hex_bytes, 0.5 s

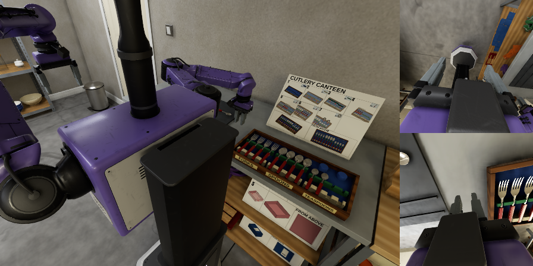R 222 548 839, 2 100 2, 75 -1 -66, 25. L -499 304 681, 0 100 0, 67 0 74, 94. Base. Camera 1486, 2 60 80, 100 -3 0

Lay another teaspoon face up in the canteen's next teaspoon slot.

83321C8017F47D6800BCB800800800800800800000800800800
